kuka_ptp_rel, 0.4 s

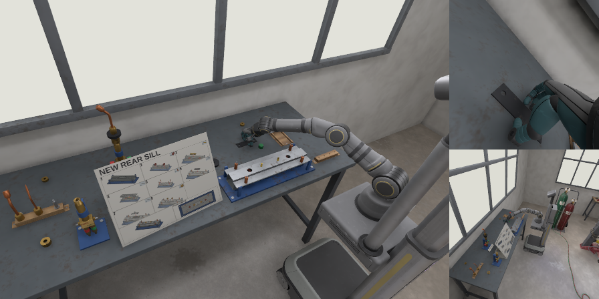R joints -16 64 26 50 -55 43 53, 653 265 -2, 0 0 -100, 100 2 0, 20, tips 13 13 90, 14 55 91, 5 37 62. Torso joints 455. Base. Camera -245 948 960, 63 -39 -67, -47 -88 7

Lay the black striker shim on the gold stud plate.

PTP_REL {A1 0.02, A2 -0.13, A3 -0.14, A4 0.44, A5 -0.10, A6 -0.24, A7 0.31}
GRIP(16.6)
SET_thumb({thumb_x 0.2, thumb_y 4.3, thumb_z -0.1})
SET_index({index_x 0.5, index_y -1.2, index_z -0.6})
SET_middle({middle_x -0.3, middle_y 0.5, middle_z -1.6})
